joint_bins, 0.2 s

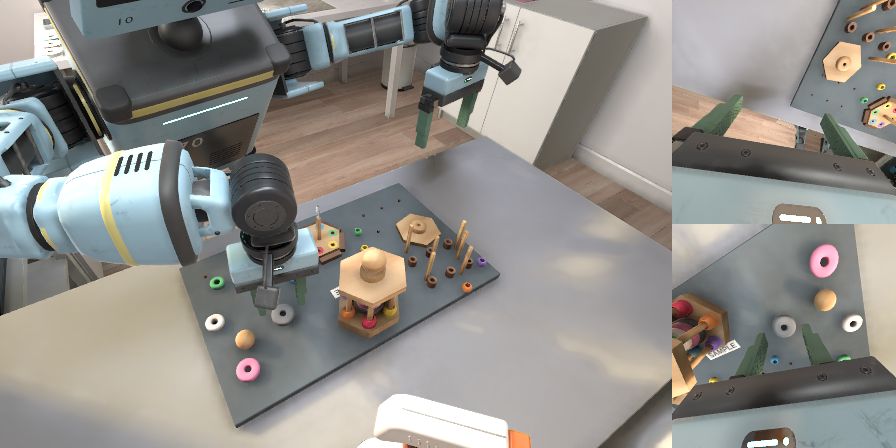R joints 138 22 -98 88 -78 87 -95, 556 -82 57, 0 -1 -100, -34 -94 1, 49. L joints 146 60 -87 104 105 -107 47, 486 336 163, -1 0 -100, 1 -100 0, 110. Torso joints 271. Base. Camera 850 -210 531, -56 44 -71, 62 79 1

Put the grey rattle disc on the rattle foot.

125 128 123 130 125 121 129 113 129 128 128 128 128 128 128 255 127 128 128 128
